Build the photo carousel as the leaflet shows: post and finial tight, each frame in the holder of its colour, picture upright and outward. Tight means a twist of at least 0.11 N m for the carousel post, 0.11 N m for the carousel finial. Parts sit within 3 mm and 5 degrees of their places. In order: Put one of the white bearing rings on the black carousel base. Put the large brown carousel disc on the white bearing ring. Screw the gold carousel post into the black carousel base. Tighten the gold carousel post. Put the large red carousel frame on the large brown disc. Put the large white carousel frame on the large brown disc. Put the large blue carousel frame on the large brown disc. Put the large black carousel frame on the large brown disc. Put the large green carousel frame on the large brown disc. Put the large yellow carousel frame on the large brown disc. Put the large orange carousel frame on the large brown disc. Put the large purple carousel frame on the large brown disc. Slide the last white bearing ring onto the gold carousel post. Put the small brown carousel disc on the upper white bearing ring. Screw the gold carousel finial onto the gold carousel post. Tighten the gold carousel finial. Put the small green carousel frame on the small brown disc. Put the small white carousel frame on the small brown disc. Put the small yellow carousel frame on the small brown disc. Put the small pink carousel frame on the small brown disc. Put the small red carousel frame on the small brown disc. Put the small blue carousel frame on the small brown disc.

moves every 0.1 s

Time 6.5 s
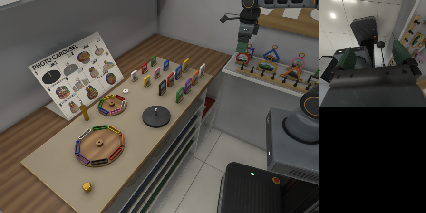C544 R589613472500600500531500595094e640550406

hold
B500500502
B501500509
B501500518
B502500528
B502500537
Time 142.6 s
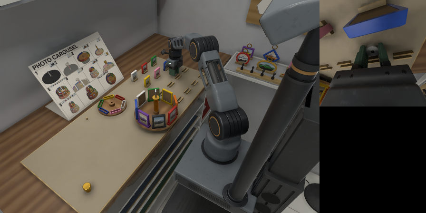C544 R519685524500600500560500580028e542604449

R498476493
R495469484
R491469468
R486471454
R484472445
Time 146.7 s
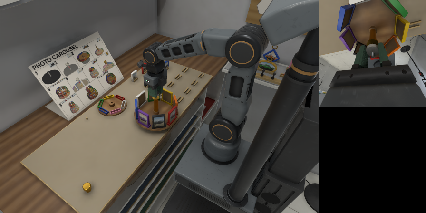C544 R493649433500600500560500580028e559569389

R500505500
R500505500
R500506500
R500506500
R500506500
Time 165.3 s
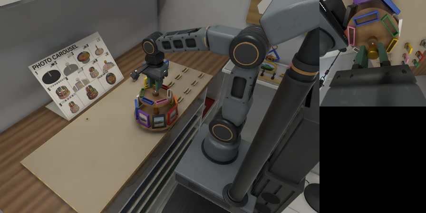C544 R493639432500600500420500560028e561569387

R500506500
R500506500
R500505500
R500504500
hold
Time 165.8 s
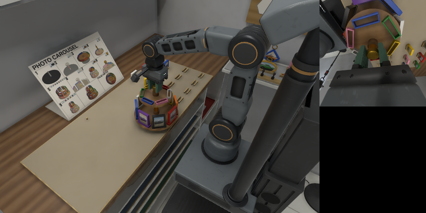C544 R493642432500600500420500560028e560569388

R500501500
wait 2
R500501500500511500506
R500501500500524500500
R500501500500538500500
R500501501500548500500
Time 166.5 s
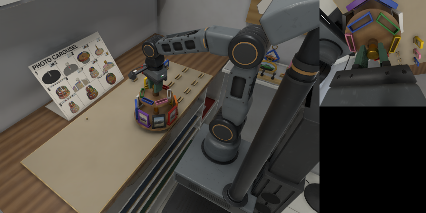C544 R493642432500600500442500581028e560569388

R500501501500554500500
R500501501500555500500
R500501501500555500500
R500501501499555500500
R501501501499555500500
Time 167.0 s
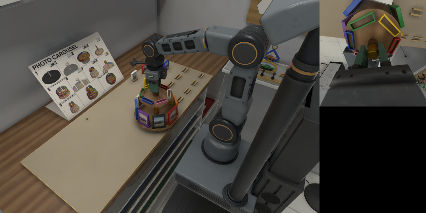C544 R493642433500600500534500594028e560569388

R501501500500556500500
R501501500500555500500
R501501500499556500500
R501501500499556500500
R501501500500555500500
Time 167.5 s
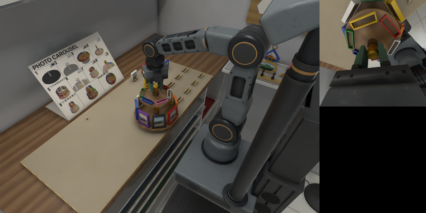C544 R493642433500600500597500523028e560569388

R501501500500556500500
R501501500500555500500
R501501500499556500500
R501501499500556500500
R501501499500555500500
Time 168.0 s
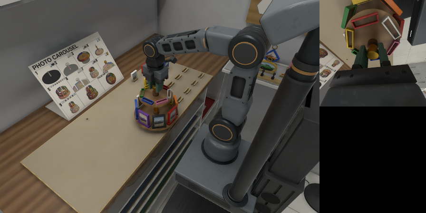C544 R493642433500600500573500432028e561569388

R501501499500555500500
R500501499499555500500
R500501499500554500500
R500501499500544500500
R500501499500533500500
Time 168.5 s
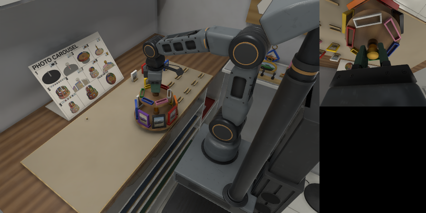C544 R493642433500600501489501401028e561569387

R500501500499519500500
hold
hold
R500501500500500500514
R500501500500500500510
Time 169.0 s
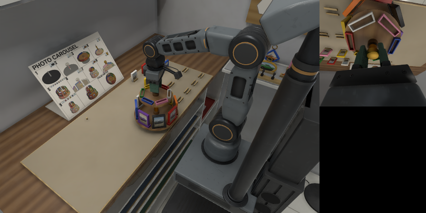C544 R493642433500600501473500404028e561569388

hold
hold
R500500500500498500500
R500500500500488500500
R500500500500476500500
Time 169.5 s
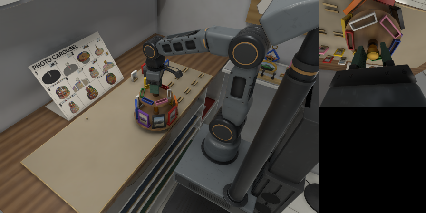C544 R493643433500600500484500401038e561569388

R500500500500461500500
R500500501500449500500
R500500501500444500500
R500500501500443500500
R500500500500441500500
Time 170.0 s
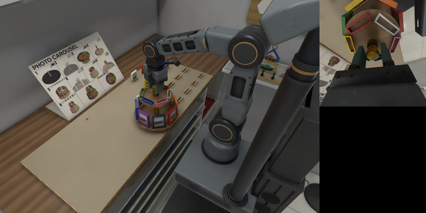C544 R493643433500600500570500429038e561569388

R499500500500442500500
R499500500500442500500
R499500500500442500500
R500500500500442500500
R500500500500442500500
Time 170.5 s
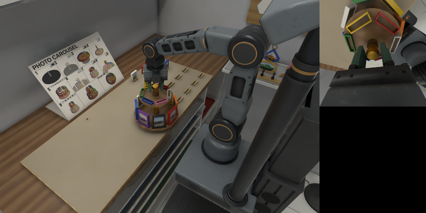C544 R493643433500600500597500526038e560569388

R500500500500443500500
R500500500500443500500
R500500500500442500500
R500500500500442500500
R500500500500441500500
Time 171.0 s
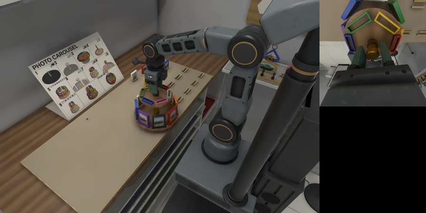C544 R493643433500600500527500596038e560569388

R500500500500441500500
R500500500500442500500
R500500500500442501500
R500500500500442501500
R500500500500442500500
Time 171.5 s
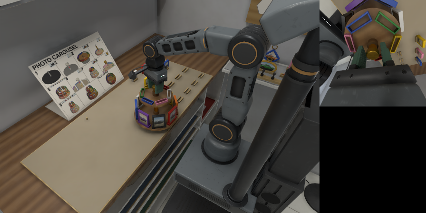C544 R493643433500600500430500571038e560569388

R500499500501442500500
R500500500501442500500
R500500500500443500500
R500500500500444500500
R500500500500453500500
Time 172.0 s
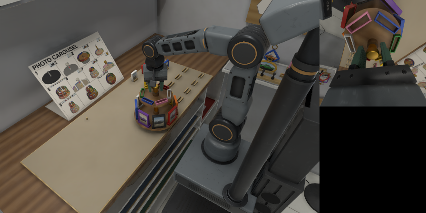C544 R493643433500600500403500478038e560569388

R501500500500466500486
R500500500500482500500
R500500500500494500500
hold
hold
hold
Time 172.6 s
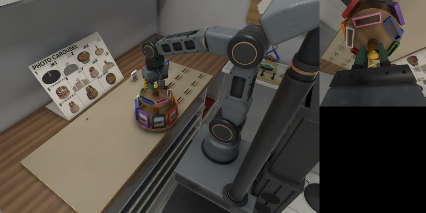C544 R493643433500600500410500456028e560569388

R500500500500502500495
R500500500500512500500
R500500500500524500500
R500500500500539500500
R500500500500551500500
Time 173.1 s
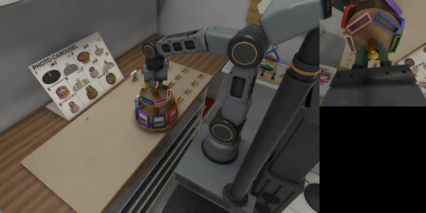C544 R493643433500600500400500497028e560569388

R500500500500557500500
R500500500500558500500
R500500500500559500500
R500500500500558500500
R500500500500559500500
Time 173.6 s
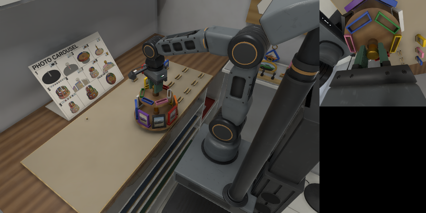C544 R493643433500600500447500585028e560569388

R500500500500558500500
R500500500500558500500
R500500500500558500500
R500500500500557500500
R500500500500558500500
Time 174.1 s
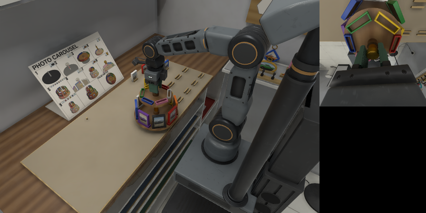C544 R493643433500600500547500588028e560569388

R500500500500558500500
R500500500500558500500
R500500500500558500500
R500500500500558500500
R500500500500559500500
